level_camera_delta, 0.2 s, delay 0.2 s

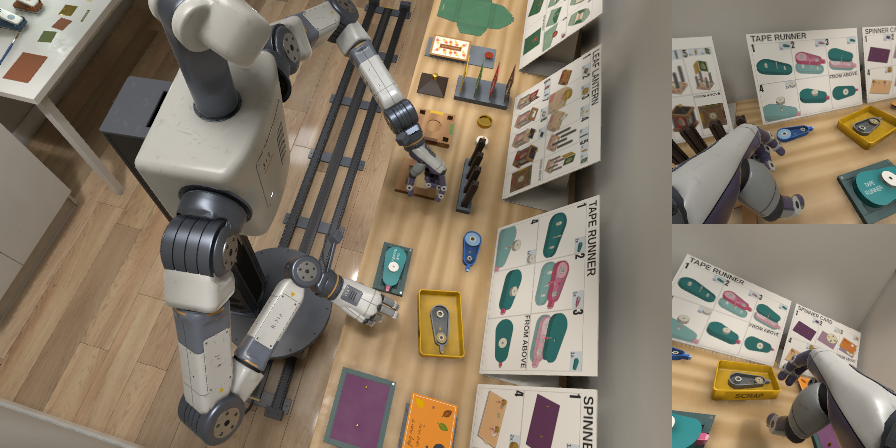R 106 1003 295, 50 87 1, 74 -42 -52, 46, tips 14 16 124, 24 77 125, 6 77 126, -10 41 66, -21 39 59. L 239 1025 611, -12 83 -55, -97 3 25, 39, tips 15 -10 124, 15 -84 125, 6 -44 74, -10 -40 66, -21 -39 59. Base. Camera 1942, 0 89 45, 100 0 0

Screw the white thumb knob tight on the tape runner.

done
